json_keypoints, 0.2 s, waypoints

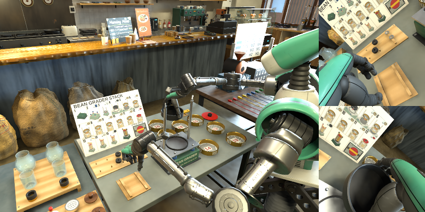R 561 22 255, -4 1 -100, 91 -41 -4, 96, tips 15 -16 121, 22 113 119, 4 113 121, -13 109 120, -28 105 102. L 548 352 153, 0 1 -100, -91 41 0, 37, tips 15 -21 125, 24 -73 126, 6 -73 125, -10 -40 66, -21 -39 59. Base. Camera 107 890 790, 47 -76 -45, -85 -53 1
{"right": {"points": [566.0, 21.0, 374.9, 508.6, 46.3, 257.3, 614.2, -1.6, 252.8], "thumb": [15.3, -16.0, 120.5], "index": [21.6, 113.2, 119.4], "middle": [4.1, 113.5, 121.3], "ring": [-12.6, 109.4, 120.3], "little": [-28.5, 105.1, 101.7]}, "left": {"points": [548.7, 351.1, 273.5, 522.6, 363.6, 153.6, 574.2, 340.2, 153.3], "thumb": [15.0, -21.0, 124.8], "index": [23.9, -72.5, 125.5], "middle": [6.0, -72.8, 125.3], "ring": [-10.0, -40.2, 66.0], "little": [-21.0, -39.4, 59.3]}, "base": [0.0, 0.0, 0.000]}

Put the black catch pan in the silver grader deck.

{"right": {"points": [509.1, 55.9, 314.9, 451.1, 80.7, 197.5, 557.2, 34.1, 192.6], "thumb": [11.3, 2.1, 123.5], "index": [20.6, 95.9, 124.5], "middle": [4.7, 104.2, 123.3], "ring": [-11.6, 100.5, 123.3], "little": [-28.4, 105.5, 101.5]}, "left": {"points": [548.8, 352.6, 274.6, 523.0, 363.6, 154.5, 574.4, 340.2, 154.6], "thumb": [15.1, -21.0, 124.8], "index": [23.9, -72.6, 125.5], "middle": [6.0, -72.5, 126.0], "ring": [-10.0, -40.3, 66.1], "little": [-21.4, -39.4, 58.7]}, "base": [0.1, -0.1, 0.000]}
